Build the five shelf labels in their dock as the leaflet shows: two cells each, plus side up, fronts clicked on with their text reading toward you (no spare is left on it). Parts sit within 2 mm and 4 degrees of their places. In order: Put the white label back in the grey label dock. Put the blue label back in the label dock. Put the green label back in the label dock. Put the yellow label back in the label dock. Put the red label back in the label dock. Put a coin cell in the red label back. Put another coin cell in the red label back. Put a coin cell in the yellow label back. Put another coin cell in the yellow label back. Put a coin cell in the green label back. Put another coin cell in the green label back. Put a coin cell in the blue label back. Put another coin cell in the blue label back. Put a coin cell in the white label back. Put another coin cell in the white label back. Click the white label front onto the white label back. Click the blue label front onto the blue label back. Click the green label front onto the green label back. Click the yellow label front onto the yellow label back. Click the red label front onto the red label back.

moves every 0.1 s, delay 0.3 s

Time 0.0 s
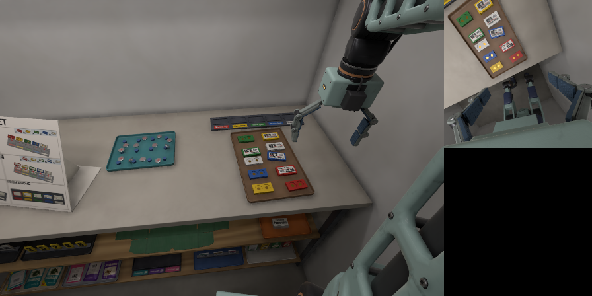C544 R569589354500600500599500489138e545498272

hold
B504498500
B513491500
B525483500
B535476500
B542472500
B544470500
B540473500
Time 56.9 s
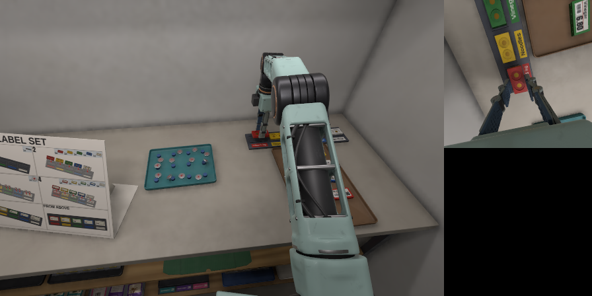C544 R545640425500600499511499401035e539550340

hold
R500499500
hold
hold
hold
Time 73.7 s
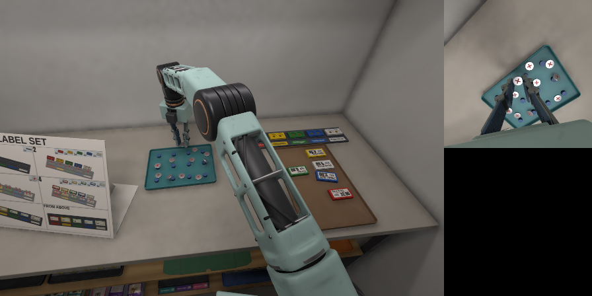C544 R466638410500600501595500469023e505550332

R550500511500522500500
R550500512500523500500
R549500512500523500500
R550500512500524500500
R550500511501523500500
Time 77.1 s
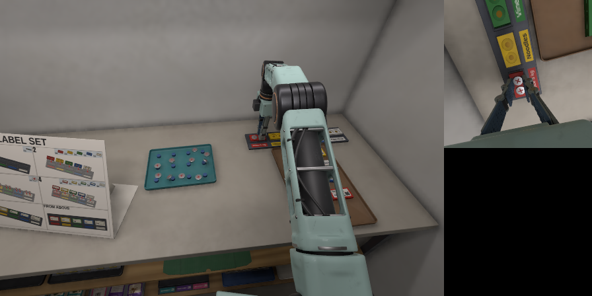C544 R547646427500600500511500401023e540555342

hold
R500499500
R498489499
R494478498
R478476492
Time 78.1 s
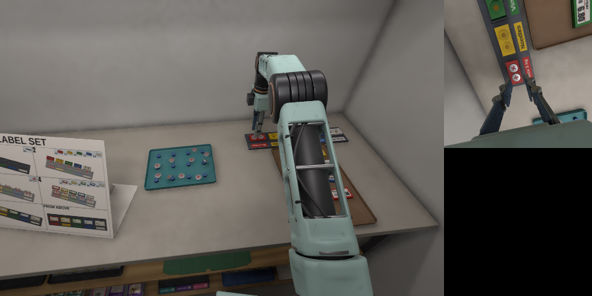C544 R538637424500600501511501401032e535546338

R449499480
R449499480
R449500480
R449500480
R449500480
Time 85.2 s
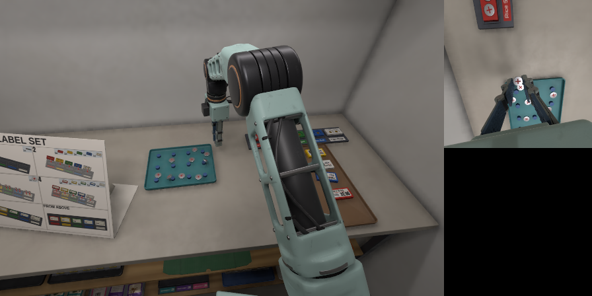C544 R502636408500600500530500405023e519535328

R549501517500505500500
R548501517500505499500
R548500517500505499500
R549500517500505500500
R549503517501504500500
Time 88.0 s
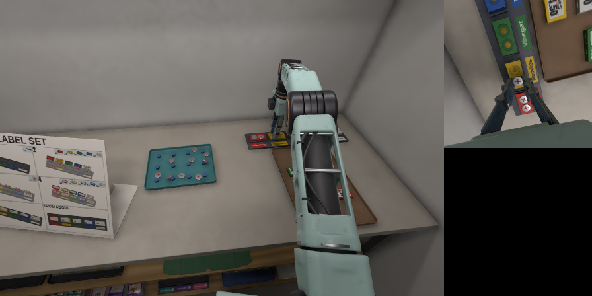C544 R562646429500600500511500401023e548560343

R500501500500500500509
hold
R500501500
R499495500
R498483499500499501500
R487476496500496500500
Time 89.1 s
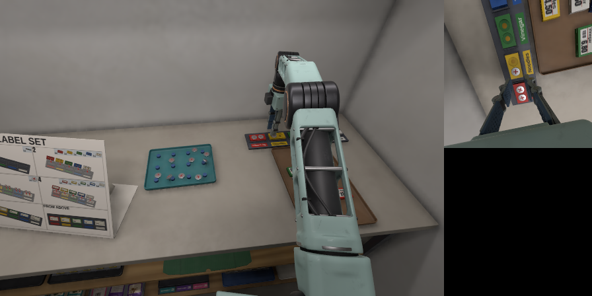C544 R555638427499600500516501401032e544552341

R447499484500484500500
R447500484500484500500
R447500484500483500500
R447500484499483500500
R448499484499483500500
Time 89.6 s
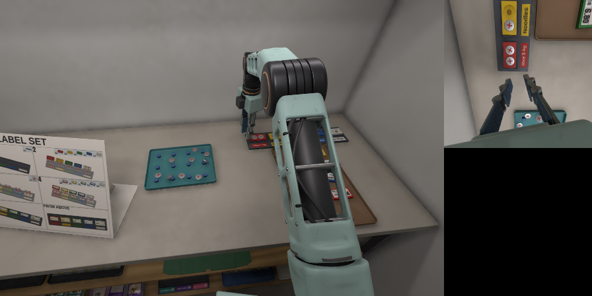C544 R527636419500600500541501409032e531540334

R448500484500483500500
R447500484500483500500
R448500485500484500500
R448500485500484501500
R447500484500485501500
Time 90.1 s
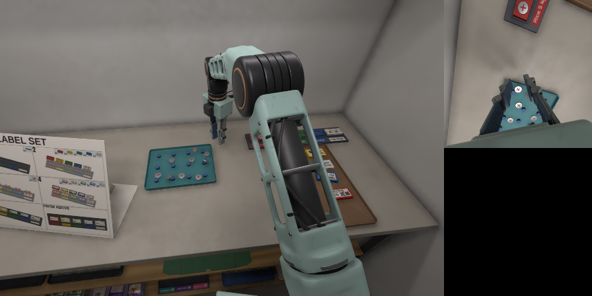C544 R497636410500600500568500427032e519537330

R448502483500487500500
R448505484500488500500
R455511486500490500500
R468520491500493500500
R481522495500496501500
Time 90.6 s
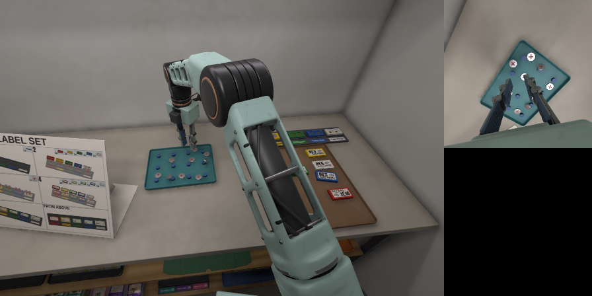C544 R469636402500600500586500449032e507539327

R493516498
R499508499
R500503500
hold
hold
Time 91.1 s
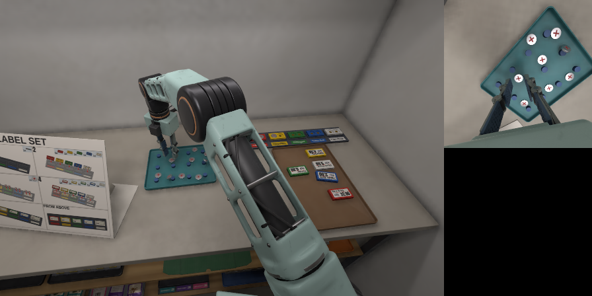C544 R453644397500600500591500460032e499546327

hold
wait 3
R500504499
R500507499
R500508499
R500507500
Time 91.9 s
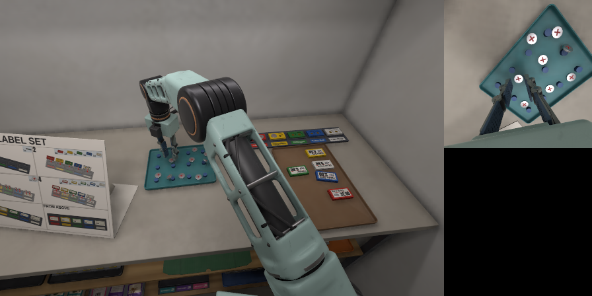C544 R453645397500600500591500459032e499546327

R500505500
R500503500
R500502500
hold
R500501500
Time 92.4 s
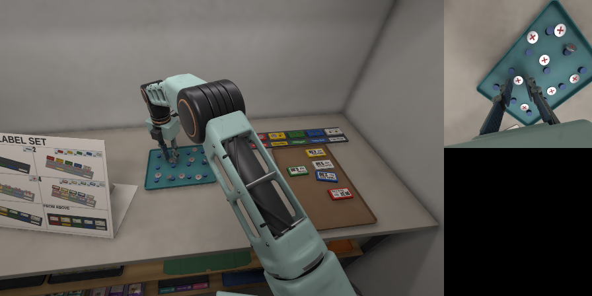C544 R453649397500600500591500459032e498547328

R500500500500500500486
hold
R500500500
hold
hold
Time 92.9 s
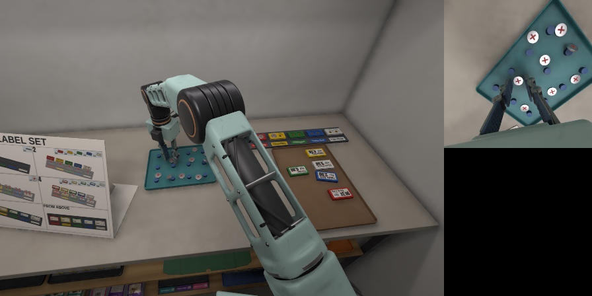C544 R453649397500600500591500459029e498548328

R500500500500500500494
hold
hold
R500492500
R500483500
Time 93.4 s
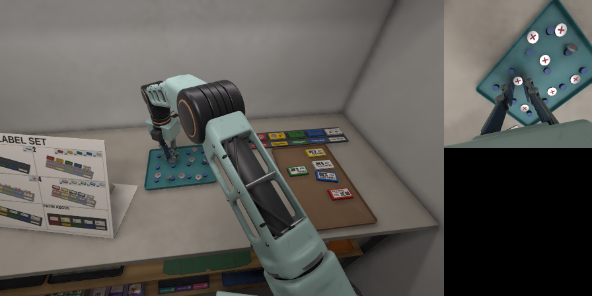C544 R453649397500600500591500459022e498548328

R500475500
R500474500
R500478500
R500484499
R500492500
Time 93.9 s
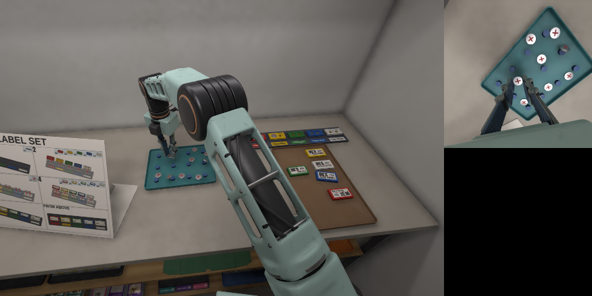C544 R453641397499600501591501459022e499545326

R500498500
hold
hold
hold
B501495500
B503488500
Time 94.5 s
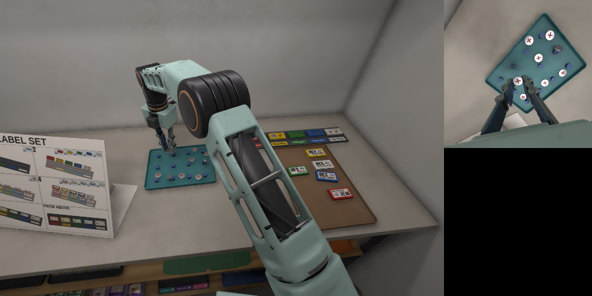C544 R453636397500600500591500459022e500542325

B505481500
B506475500
B507471500
B508469500
B508469500
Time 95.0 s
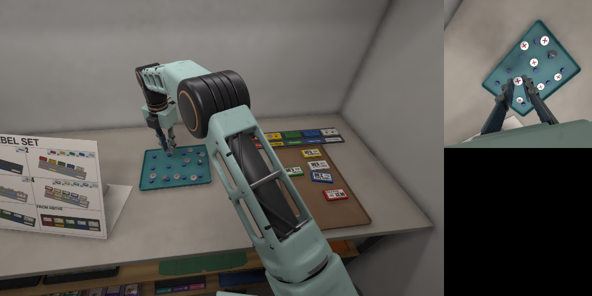C544 R454636397500600500591500459022e498542325

B507472500
B505478500
B504485500
B502493500
hold
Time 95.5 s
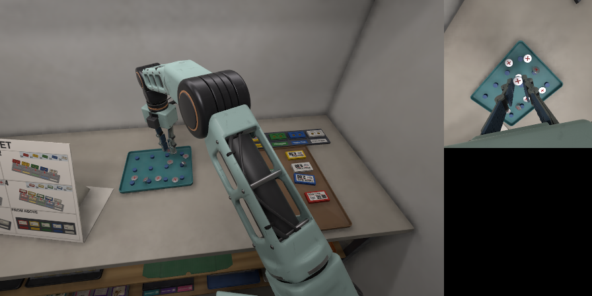C544 R453636397499600500591501459022e498542325

hold
hold
hold
hold
R511500504
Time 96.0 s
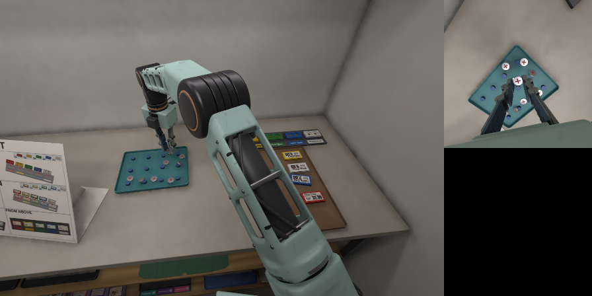C544 R453636397500600500591500459022e500542325

R523500508500502500500
R535499512500506500500
R544499514500510500500
R548500516500514500500
R549500517500516500500
R547500516500517500500
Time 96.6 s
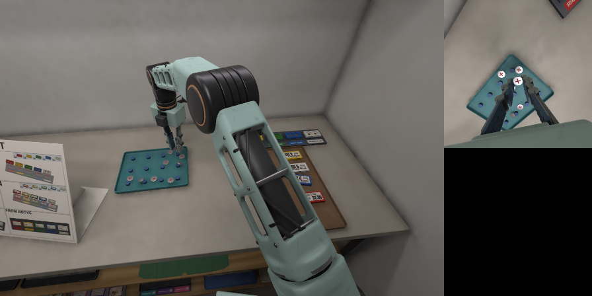C544 R462636400500600500590500456022e504540326

R546500516500517499500
R544500515500518499500
R542500514500518500500
R542500514500518500500
R542500514500517500500
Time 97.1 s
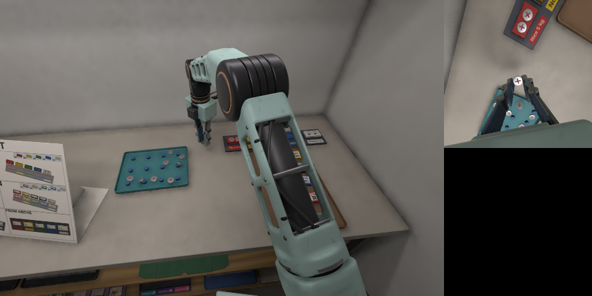C544 R489636408500600500573501431022e515537329

R543500515500517500500
R544500515500518500500
R545500515500518500500
R547501516500517500500
R548503516500515500500
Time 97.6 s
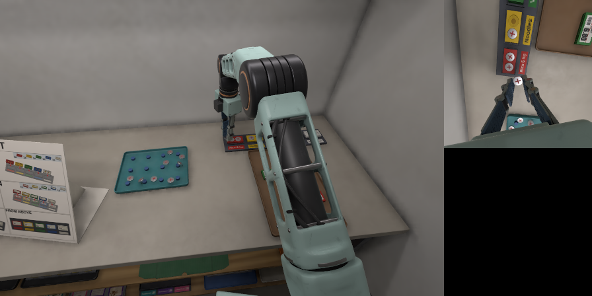C544 R512636416500600500545500411022e524539333

R547506515500513499500
R535513512501509499500
R522518508501506500500
R510515504
R502509501
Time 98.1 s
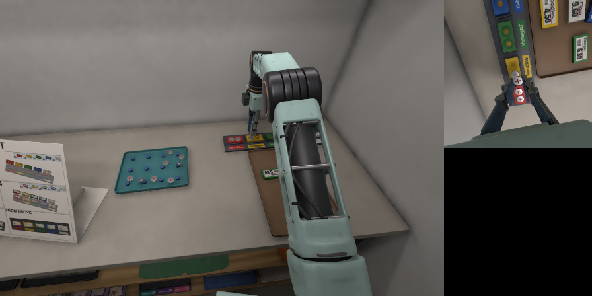C544 R538637424500600500516500401022e535548339

R499503500
hold
R500500500
hold
hold
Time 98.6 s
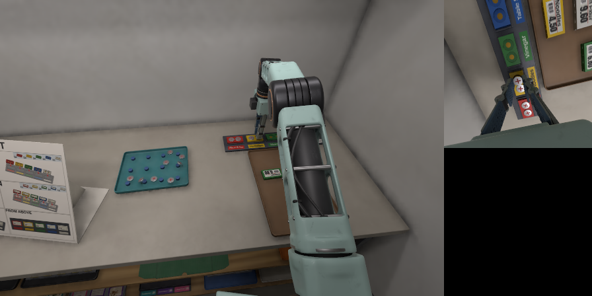C544 R544643426500600501511501401022e537552341

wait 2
R500502500499500500500
R500504501
R501504501
R500503500
R500503500
R500503500
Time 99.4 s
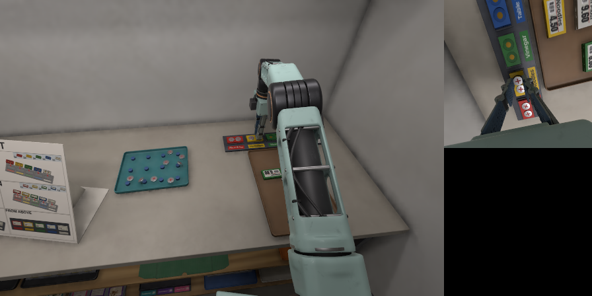C544 R544644426500600500511500401022e537553341

R500502500
R500501500
hold
hold
R500501500500500499510
R500501500500500499509
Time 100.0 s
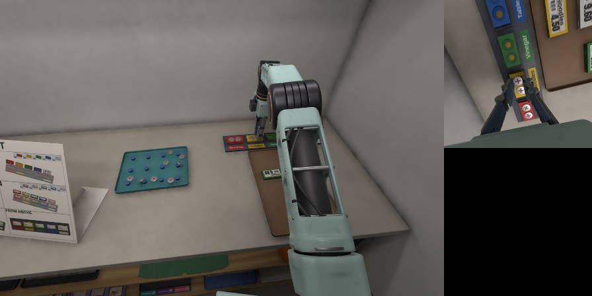C544 R544646427500600500511500401022e538554342

hold
hold
R500499500
R499489500
R494479499500498500496
R478476495500493500500
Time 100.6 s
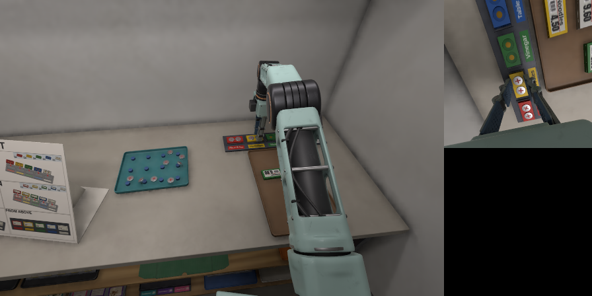C544 R544646427500600500511500401032e537554342

R462482491499488500500
R452490490500484500500
R448496489500481500500
R447499489500479500500
R447500489500477500500
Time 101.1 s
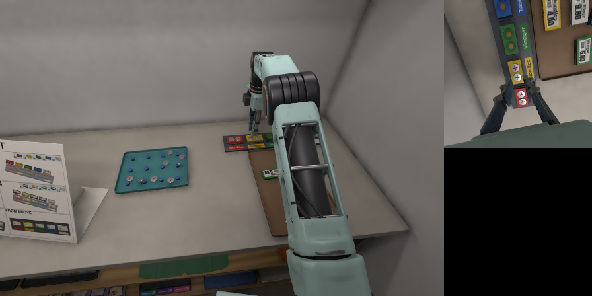C544 R535637425500600499521499402028e533548339

R448500489499476501500
R449499489499476501500
R448500489500476500500
R447500489500475500500
R447500489500475500500
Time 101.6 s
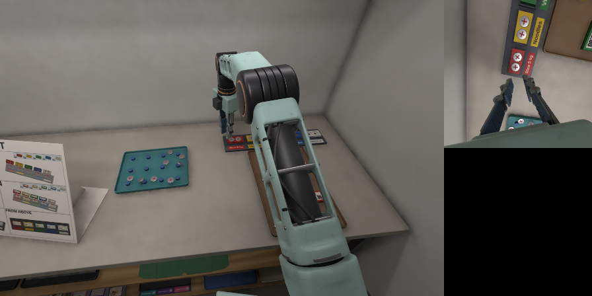C544 R506636419500600500558499419028e521544335

R449501489500477501500
R449500489500478501500
R448501488500479500500
R449505489500482500500
R452510490500485501500
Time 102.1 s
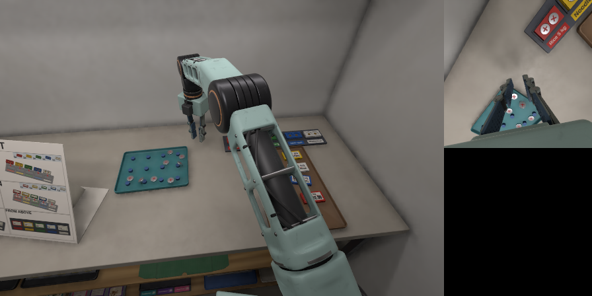C544 R477635413500600500588500453028e509548333

R465517493500489501500
R480522496500493501500
R492518498
R498510500
hold
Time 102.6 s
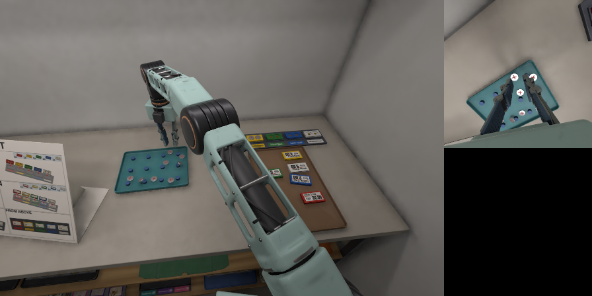C544 R452640408500600500599500484028e497561333

R500501500500500500500
hold
hold
hold
hold
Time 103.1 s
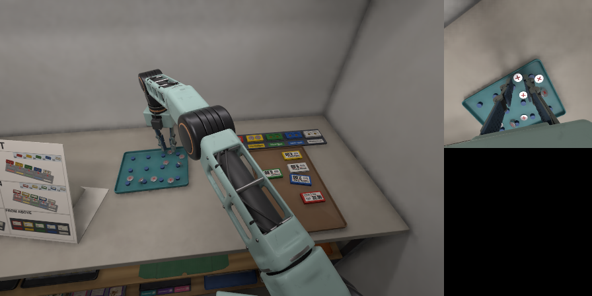C544 R450645407500600500599500486028e495564333

hold
R501504501500496500500
R501508502500493500500
R500509502500495500500
R500506501
R500504500
R500504500
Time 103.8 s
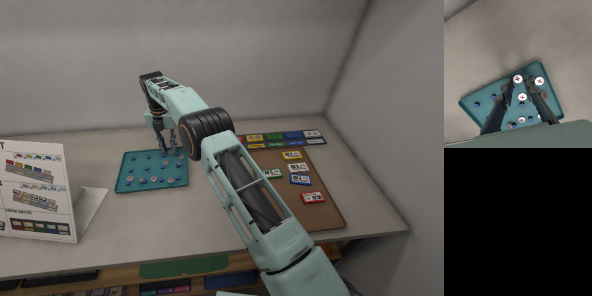C544 R450647407500600499600500493028e495565333

hold
R500501500
hold
hold
R500500500500500500490
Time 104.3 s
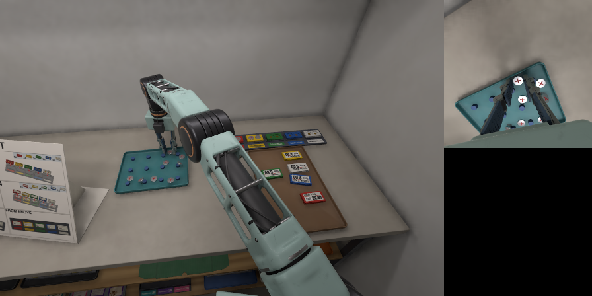C544 R450649408500600500600500493028e495566334

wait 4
R500500500500500500494
hold
hold
R501488500500501500500
R504475501500502500500
R518469504500506500500
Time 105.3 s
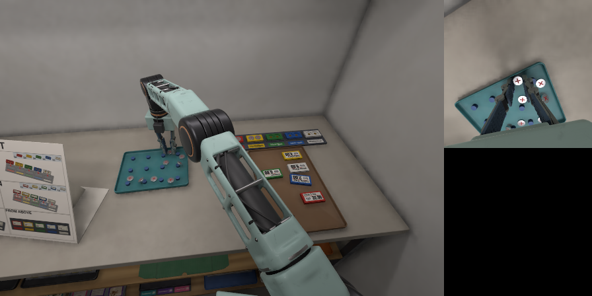C544 R450649408500600500600500493022e495566334

R534473506500511500500
R546481509500515500500
R551491509500517500500
R554498510499519499500
R555499511499521499500
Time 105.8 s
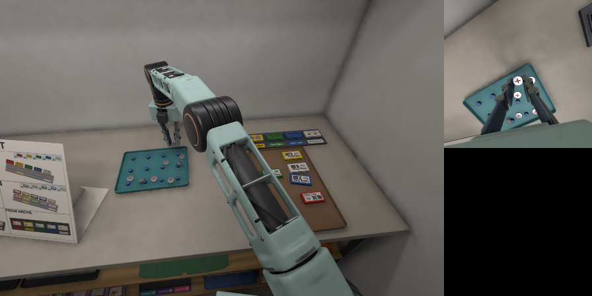C544 R458638409500600500599500484022e500556333

R553500511500522500500
R555500511500522500500
R554500511500523500500
R554500511500524499500
R553500510500523499500
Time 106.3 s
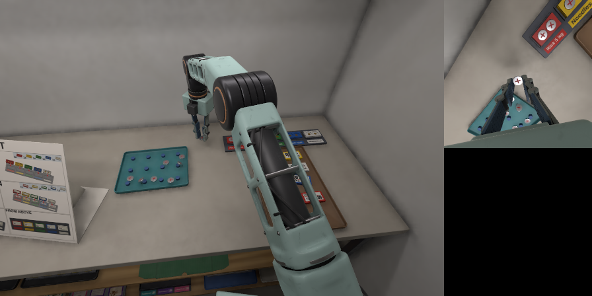C544 R487636415500600500586500449022e514545333

R554500511500523499500
R555500511500522500500
R553500511500521500500
R554500511501520499500
R553501510500518499500
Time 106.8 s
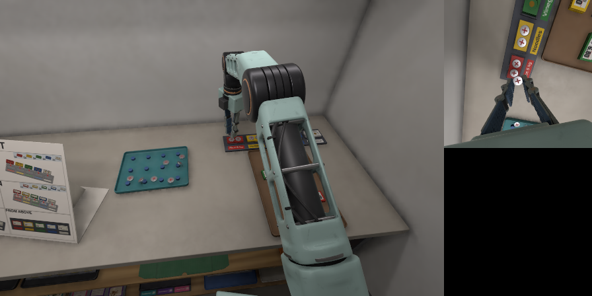C544 R517636420500600500555500417022e526544336

R553502510500517500500
R550506510501514500500
R538513508501510499500
R524517505500506499500
R510515503
